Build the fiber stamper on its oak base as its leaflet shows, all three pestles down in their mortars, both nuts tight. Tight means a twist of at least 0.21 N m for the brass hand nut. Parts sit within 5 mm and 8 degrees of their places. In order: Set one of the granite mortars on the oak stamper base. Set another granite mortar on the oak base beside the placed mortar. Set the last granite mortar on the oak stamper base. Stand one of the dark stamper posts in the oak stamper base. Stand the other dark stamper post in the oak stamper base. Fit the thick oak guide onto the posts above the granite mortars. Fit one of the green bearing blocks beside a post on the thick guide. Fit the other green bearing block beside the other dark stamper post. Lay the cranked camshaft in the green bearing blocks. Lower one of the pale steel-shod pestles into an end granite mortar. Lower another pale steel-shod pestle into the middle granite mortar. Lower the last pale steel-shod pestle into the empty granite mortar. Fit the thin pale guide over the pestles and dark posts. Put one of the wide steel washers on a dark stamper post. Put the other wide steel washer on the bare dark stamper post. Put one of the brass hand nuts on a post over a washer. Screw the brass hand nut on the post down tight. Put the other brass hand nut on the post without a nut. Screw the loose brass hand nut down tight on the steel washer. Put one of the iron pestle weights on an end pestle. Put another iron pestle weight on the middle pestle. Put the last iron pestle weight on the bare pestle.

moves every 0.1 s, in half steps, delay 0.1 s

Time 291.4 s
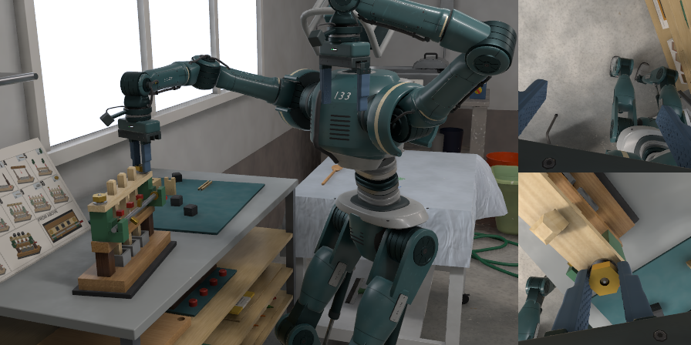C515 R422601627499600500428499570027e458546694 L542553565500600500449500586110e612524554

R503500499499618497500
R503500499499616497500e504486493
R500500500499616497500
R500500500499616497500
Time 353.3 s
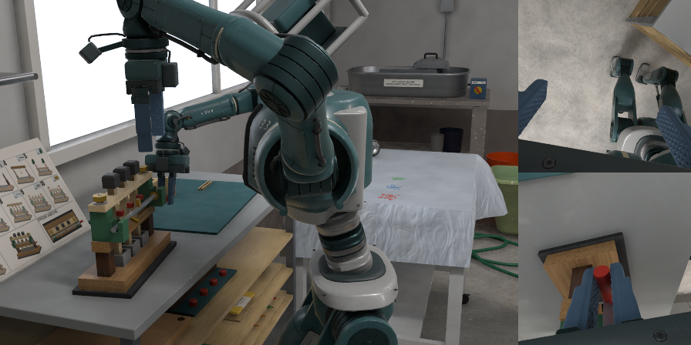C515 R434628639495596474598500482021e500566694 L457554486500600500499500600110e512524442

hold
R502496501
R502480505
R501460510
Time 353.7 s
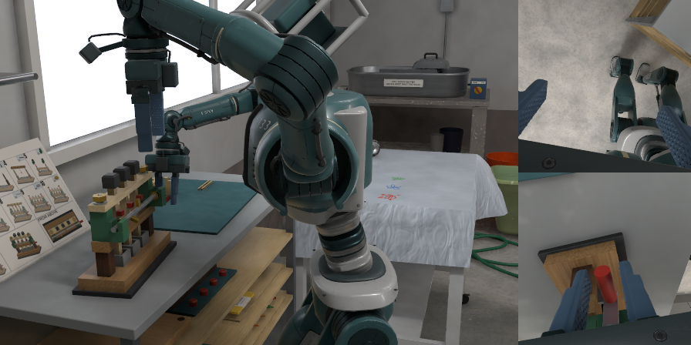C515 R434627640495596474598500482030e500566694 L457554486500600500499500600110e512524442

R503438515
R503426520
R503420523
R503424520
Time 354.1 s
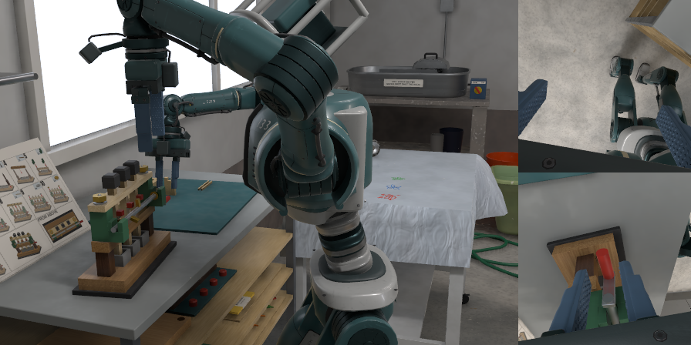C515 R434613643495596474598501482030e503565695 L457554486500600500499500600110e512524442

R503440515
R501458510
R502478505
hold
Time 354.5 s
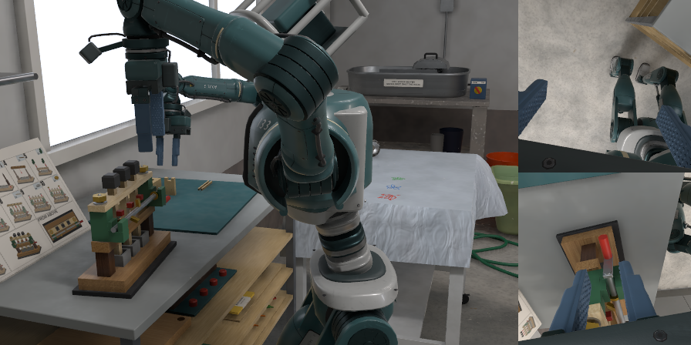C515 R435602646495596474598501482030e504564695 L457554486500600500499500600110e512524442

hold
hold
hold
hold
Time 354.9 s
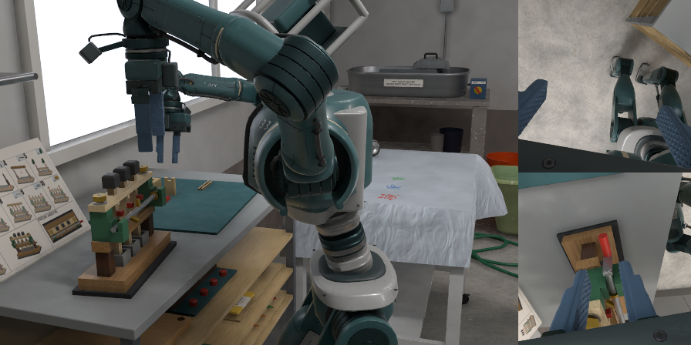C515 R435601646495596474598500482030e504564695 L457554486500600500499500600110e512524442

hold
hold
hold
hold
